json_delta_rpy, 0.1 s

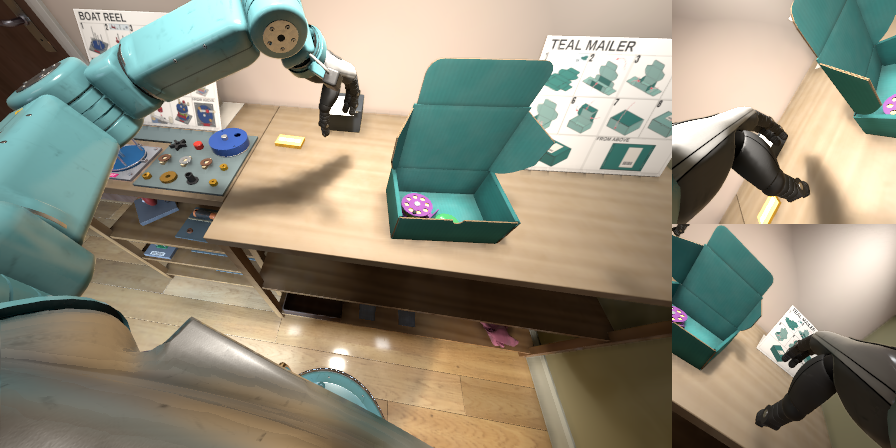R 501 -330 999, 33 8 -94, 91 23 34, 81, tips 15 -1 124, 21 94 125, 4 95 125. L 601 206 980, 11 3 -99, -97 21 -10, 69, tips 15 -5 125, 22 -89 126, 4 -89 126. Base. Camera 188 29 1231, 53 23 -81, 40 -92 0

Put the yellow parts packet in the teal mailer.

{"left": {"position": {"x": 8.6, "y": 18.0, "z": -13.1}, "rotation": {"roll": -0.4, "pitch": 0.6, "yaw": 1.7}}}
